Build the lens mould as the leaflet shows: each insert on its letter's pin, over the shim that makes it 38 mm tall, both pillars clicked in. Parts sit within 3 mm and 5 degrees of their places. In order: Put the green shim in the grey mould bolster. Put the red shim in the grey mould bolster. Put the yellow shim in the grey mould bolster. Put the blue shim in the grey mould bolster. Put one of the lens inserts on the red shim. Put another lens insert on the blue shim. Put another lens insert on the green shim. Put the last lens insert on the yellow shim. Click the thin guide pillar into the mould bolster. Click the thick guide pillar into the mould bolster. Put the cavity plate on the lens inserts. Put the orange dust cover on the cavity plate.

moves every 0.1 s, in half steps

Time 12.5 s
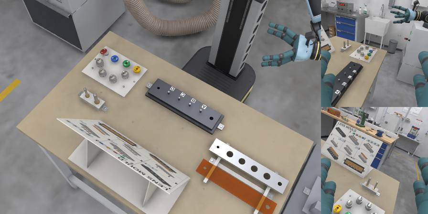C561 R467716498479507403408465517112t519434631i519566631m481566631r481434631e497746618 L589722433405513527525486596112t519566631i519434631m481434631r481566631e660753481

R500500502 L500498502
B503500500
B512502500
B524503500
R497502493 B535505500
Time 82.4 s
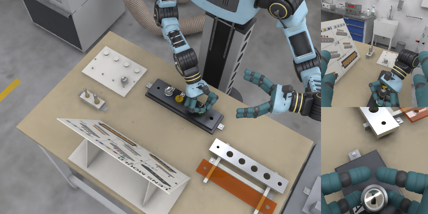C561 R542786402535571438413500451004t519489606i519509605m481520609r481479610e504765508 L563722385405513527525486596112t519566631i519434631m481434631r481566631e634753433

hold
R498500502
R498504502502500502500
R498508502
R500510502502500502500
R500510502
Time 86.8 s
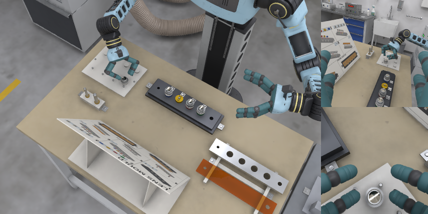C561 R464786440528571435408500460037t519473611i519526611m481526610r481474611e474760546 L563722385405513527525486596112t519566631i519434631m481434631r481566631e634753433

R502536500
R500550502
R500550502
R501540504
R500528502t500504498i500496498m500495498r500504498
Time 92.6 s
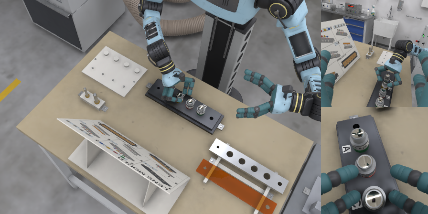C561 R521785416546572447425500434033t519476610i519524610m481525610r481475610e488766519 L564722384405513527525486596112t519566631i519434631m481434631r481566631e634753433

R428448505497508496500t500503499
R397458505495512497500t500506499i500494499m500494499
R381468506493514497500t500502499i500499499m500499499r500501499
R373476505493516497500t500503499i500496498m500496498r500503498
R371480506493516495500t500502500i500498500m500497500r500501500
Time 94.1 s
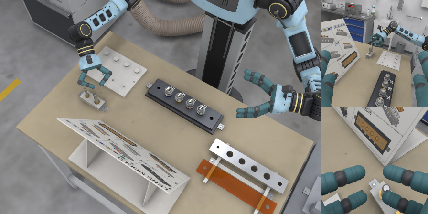C561 R438774419528558424406500465019t519483609i519517609m481517609r481483609e465756524 L563722385405513527525486596112t519566631i519434631m481434631r481566631e635753433

R409514505
R438518505
R468514504
R488506502500502502500
hold
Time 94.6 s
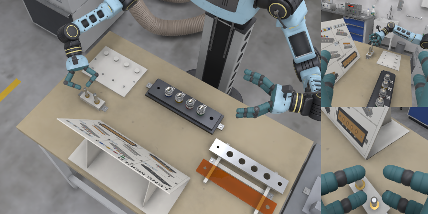C561 R427777420526557422405500469019t519483609i519517609m481517609r481483609e462753521 L563722385405513527525486596112t519566631i519434631m481434631r481566631e635754433

hold
hold
hold
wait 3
R502514502
R501530504
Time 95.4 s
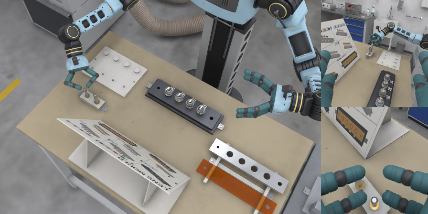C561 R427777420525557422405500469019t519483609i519517609m481517609r481483609e462753521 L563722385405513527525486596112t519566631i519434631m481434631r481566631e635753433

R501548504
R501556504
R500554502
R500544502
R500530502
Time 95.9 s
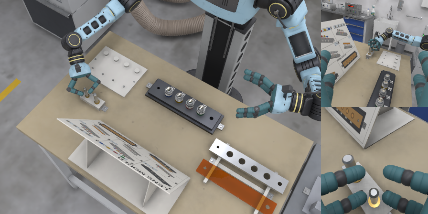C561 R427789420525557422405500469019t519483609i519517609m481517609r481483609e464755520 L563722385405513527525486596112t519566631i519434631m481434631r481566631e635753433

R502520502t500505500i500495500m500495500r500505500
R502512502
R500506502i500495500m500495500r500505500
Rt500505500i500495500m500495500r500505500
Rt500505500i500495500m500495500r500505500
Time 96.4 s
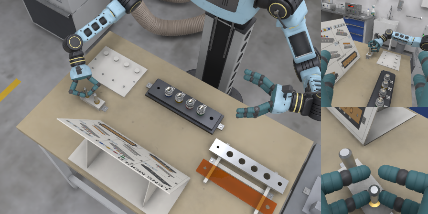C561 R427792420525557422405500469006t519489609i519511609m481511609r481488609e465755519 L563722385405513527525486596112t519566631i519434631m481434631r481566631e635753433

Ri500495500m500501500r500500499
Rt500505500i500495500m500501499r500499499
Rt500501500i500499500m500498499r500502499
Rt500500499i500499498m500495498r500505498
hold
Rt500501498i500497497m500495497r500505497
Rt500501499r500505497
Ri500498499
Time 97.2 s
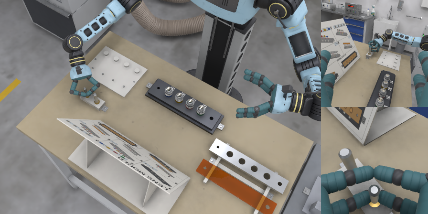C561 R427792420525557422405500469000t519492608i519507608m481511609r481489609e465755519 L563722385405513527525486596112t519566631i519434631m481434631r481566631e635754433

Rt500500501i500501500m500497498r500503498
Ri500501500
hold
Rt500501499i500498499m500495497r500505497
hold
R500490502
R502480502
R509468504t500499500i500499500m500497498r500503498
R521460506i500500501
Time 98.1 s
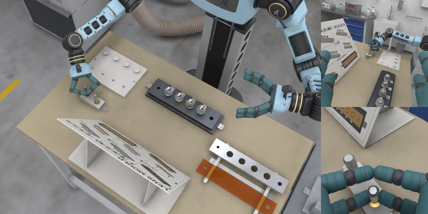C561 R427789420525557422405500469000t519493608i519506608m481511609r481489609e464755520 L563722385405513527525486596112t519566631i519434631m481434631r481566631e635754433

R550458509i500500499
R584462513t500502499i500498498m500495497r500505497
R611470518
R626476519i500498499
R632482520t500500501i500500501m500497498r500503498
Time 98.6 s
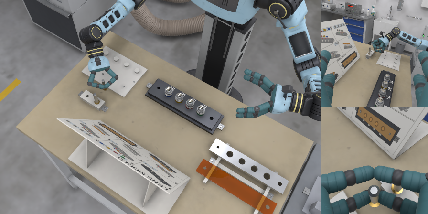C561 R449781423524558422405499470000t519493607i519506607m481511609r481489609e471760530 L563722385405513527525486596112t519566631i519434631m481434631r481566631e635754433

R634486520
R634492520e562526539
R634494520t500501499i500499499m500496497r500504497
R632498520i500498498m500495497r500505497
R632500518
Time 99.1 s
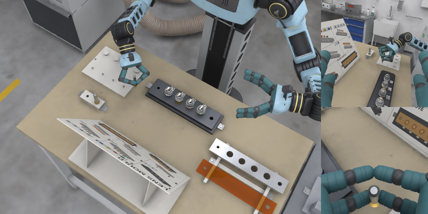C561 R476779426524558422405499470000t519493608i519507608m481511609r481489609e485766540 L563722385405513527525486596112t519566631i519434631m481434631r481566631e634754433

R626508519
R613514518t500499500i500501500m500497498r500503498
R582524513t500499500i500501500
R549530509t500500501i500500501
R520524507t500502499i500498499m500495497r500505497
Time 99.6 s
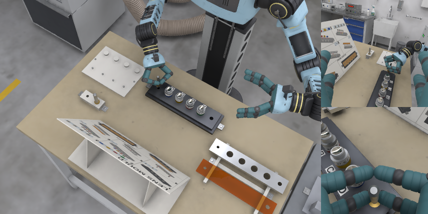C561 R499784429525557422405499470000t519492608i519507608m481511609r481489609e498767546 L564722385405513527525486596112t519566631i519434631m481434631r481566631e634754433

R505512503
R501504504
Rt500499500i500500499m500497498r500503498
Ri500500499
Ri500500501
Rt500502499i500498499m500495497r500505497
Rt500502499
R498498502
Rt500500501i500501500m500497498r500503498
Ri500501500
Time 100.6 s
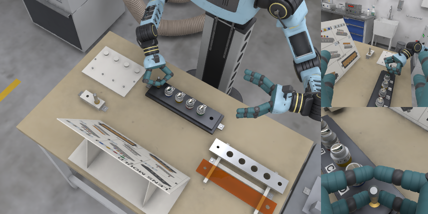C561 R499785429525557422405500469000t519493608i519507608m481511609r481489609e498767546 L563722385405513527525486596112t519566631i519434631m481434631r481566631e634754433

R498500502i500500501
Rt500501499i500498499m500495497r500505497
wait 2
R500500502t500499500i500500499m500497498r500503498
R500504502500500498500
R500510502
R498512502t500502499i500498499m500495497r500505497
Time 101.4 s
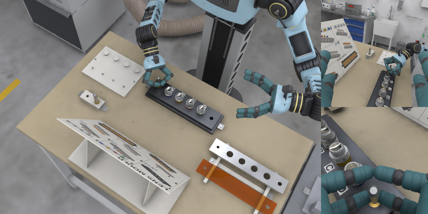C561 R499786429525557422405500469000t519492608i519507607m481511609r481489609e498767546 L563722385405513527525486596112t519566631i519434631m481434631r481566631e634754433

R499512504t500502499
R499510504
R501512504t500499500i500500501m500497498r500503498
R500512502
R500512502
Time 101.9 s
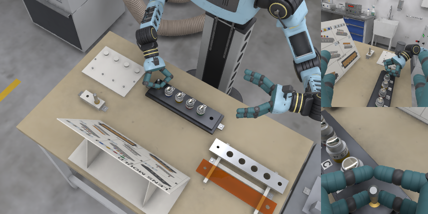C561 R499789429526557422405501469000t519492608i519507608m481510609r481489609e498767547 L563722385405513527525486596112t519566631i519434631m481434631r481566631e634754433

R498510502t500502499i500498499m500495497r500505497
R498512502
R498516502
R500516502t500500501i500501500m500497499r500503499
R499518504t500500501m500498499
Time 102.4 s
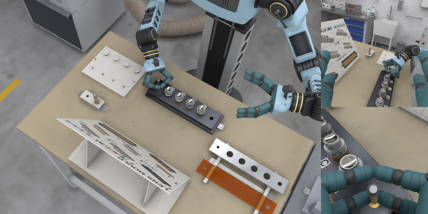C561 R499791429525557422405500469000t519492608i519507608m481510608r481489609e498767547 L564722385405513527525486596112t519566631i519434631m481434631r481566631e634753433

R499516504r500503499
R499510504t500501499i500499499m500496499r500504498
R499504504i500498498m500496498r500505498
R499498504
R499494504i500498499
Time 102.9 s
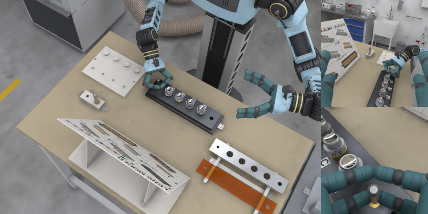C561 R499791429525558422405501469000t519493608i519507607m481511608r481489609e498767547 L563722384405513527525486596112t519566631i519434631m481434631r481566631e634754433

Rt500499500i500500501m500497499r500503499
Ri500500501
R500496502500500500500t500500499i500499500
R500496502t500502499i500498498m500495497r500505496
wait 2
Rt500499500i500501500m500497498r500503497
Rt500495501i500506501m500502499r500499499
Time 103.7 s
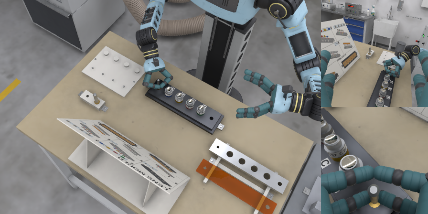C561 R499791429525557422405501469000t519493608i519506607m481511609r481489609e498767547 L563722384405513527525486596112t519566631i519434631m481434631r481566631e634754433

Rt500491502i500510502m500506500r500495500
Rt500491501i500510502m500507500r500494500
Ri500507501r500494500
Rr500497500
Rm500501500
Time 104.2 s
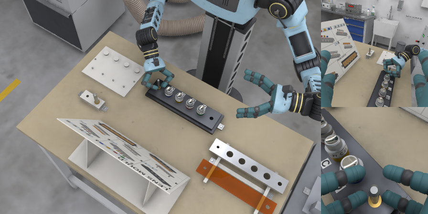C561 R499790429525558422405501469019t519483609i519518609m481518609r481482609e498767547 L563722385405513527525486596112t519566631i519434631m481434631r481566631e634754433

hold
hold
R499482504
R498460502t500498500i500502500m500502500r500498500
R498434502
R492418499
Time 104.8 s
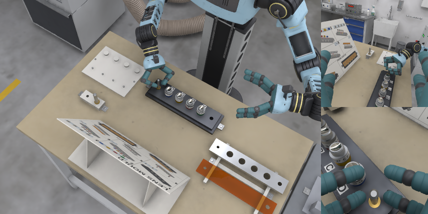C561 R499784429525558422405501469022t519481609i519519609m481519609r481481609e498767546 L563722385405513527525486596112t519566631i519434631m481434631r481566631e634754433

R466416492504502501500
R436424483509504502500
R408446476511506502500
R393464473513506504500
R387482470513506504500
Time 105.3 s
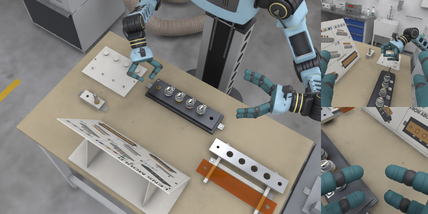C561 R484770425522563425404501472023t519480609i519520609m481520609r481480609e488767534 L563722384405513527525486596112t519566631i519434631m481434631r481566631e634754433

R385490471511506504500
R385500473511506504500
R385506473511506504500
R385512473511506506500
R387518472511506506500
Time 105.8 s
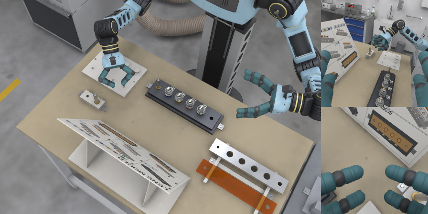C561 R460770419518570430403501476023t519481609i519520609m481520609r481480609e474761521 L563722385405513527525486596112t519566631i519434631m481434631r481566631e635754433

R393524473511506504500
R402528476511506504500
R426530483
R451530491503504504500
R477522498
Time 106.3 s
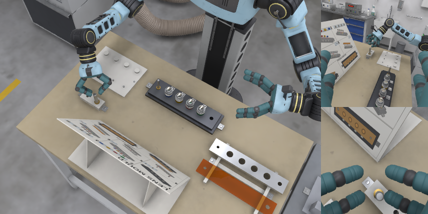C561 R438776413515575436402501479023t519480609i519520609m481520609r481480609e467755513 L563722384405513527525486596112t519566631i519434631m481434631r481566631e635754433

hold
hold
R500500502
hold
R500502502
R500514502
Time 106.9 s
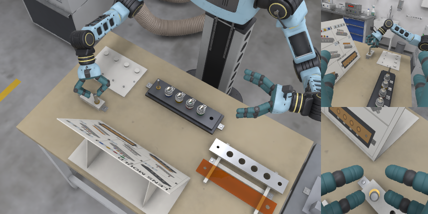C561 R436778413514575436402500480023t519480609i519520609m481520609r481480609e467755513 L563722385405513527525486596112t519566631i519434631m481434631r481566631e635754433

R500530502
R500546502500500502500
R500556502
R500554502
R501546504
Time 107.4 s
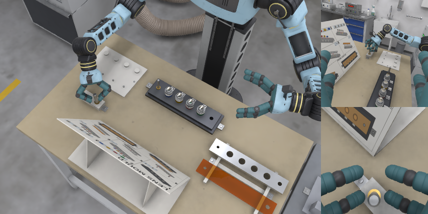C561 R436788413513576436402500479023t519480609i519520609m481520609r481480609e469756513 L563722385405513527525486596112t519566631i519434631m481434631r481566631e635754433

R499532504
R499520504t500505500i500495500m500495500r500505500
R500512502
R500506502t500505500i500495500m500495500r500505500
R500502502t500505500i500495500m500495500r500505500
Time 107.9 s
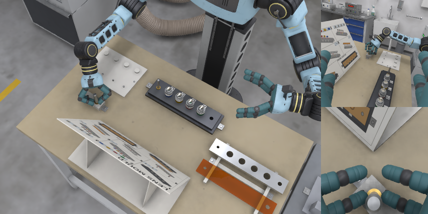C561 R436793413513576436402499479014t519485609i519515609m481515609r481485609e470757513 L563722385405513527525486596112t519566631i519434631m481434631r481566631e635754433

Rt500505500i500495500m500495500r500505500
Rt500505500i500495500m500495500r500500499
Rt500505500i500495500m500500499r500499499
Rt500505500i500495500
Rt500505500i500495500m500501499
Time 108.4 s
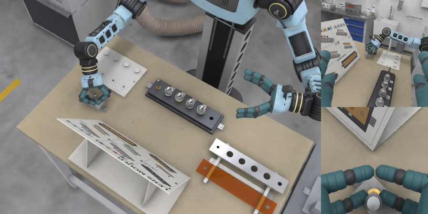C561 R436793413513576436402499480000t519493609i519508609m481513610r481485610e470757513 L563722385405513527525486596112t519566631i519434631m481434631r481566631e635754433

Rt500500499i500499498m500497498r500503498
Ri500499498m500495498r500504498
hold
Rt500502499i500497498m500494498r500505498
Rt500503499i500496498r500506498
Rm500494497
Rt500501500i500499499m500496498r500504498
hold
R500498502
R500490502
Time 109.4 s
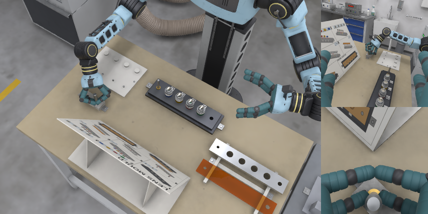C561 R436793413513576436402499480000t519494609i519507608m481512610r481486610e470757513 L563722385405513527525486596112t519566631i519434631m481434631r481566631e635754433

R502480502i500498499
R508468501
R520460500
R552456494500498500500
R584456491500494498500
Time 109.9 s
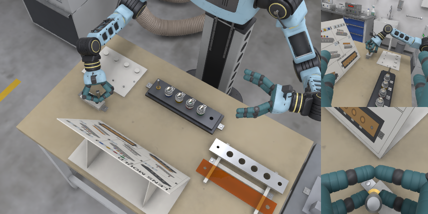C561 R442786412513576436402499479000t519494609i519507609m481512610r481486610e470757514 L563722385405513527525486596112t519566631i519434631m481434631r481566631e635754433

R609460486500492498500
R621464484500490498500
R627468482500488500500
R629470484500488500500
R629474484500488500500
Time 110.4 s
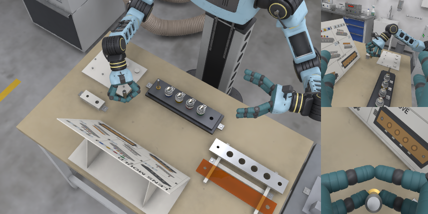C561 R470778407518576437404499472000t519494609i519507609m481512610r481486610e477761513 L563722384405513527525486596112t519566631i519434631m481434631r481566631e635754433

R631476484500488498500
R631478484500488498500
R629480484500488498500
R629484484500490500500
R629484484500490500500
